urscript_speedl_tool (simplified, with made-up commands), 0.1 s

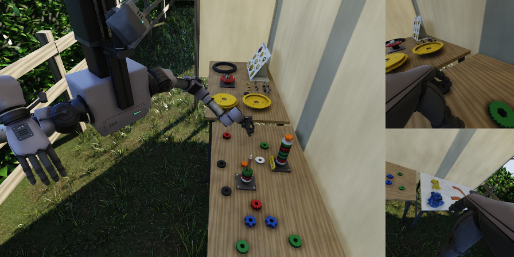R -398 474 443, 0 100 0, 70 0 -71, 96, tips 15 -12 123, 26 105 124, 5 106 125, -16 106 122, -40 102 103. L 397 980 1218, 40 89 -21, -39 -5 -92, 52, tips 15 -1 125, 25 -91 126, 5 -44 74, -11 -40 66, -27 -38 59. Base. Camera 1867, 0 62 79, 100 0 0

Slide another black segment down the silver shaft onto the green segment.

right: speedl(in_tool([0.000, 0.000, 0.000, 0.00, 0.00, 0.00]), a=5)
right: rq_move(0)
right: set_thumb([0.000, 0.000, 0.000])
right: set_index([0.000, 0.000, 0.000])
right: set_middle([0.000, 0.000, 0.000])
right: set_ring([0.000, 0.000, 0.000])
right: set_little([0.000, 0.000, 0.000])
left: speedl(in_tool([-0.037, -0.131, -0.001, 0.34, 0.02, -0.63]), a=5)
left: rq_move(118)
left: set_thumb([0.000, 0.000, 0.000])
left: set_index([0.000, 0.000, 0.000])
left: set_middle([0.000, 0.000, 0.000])
left: set_ring([0.000, 0.000, 0.000])
left: set_little([0.000, 0.000, 0.000])
set_base([0.000, 0.000, 0.00])
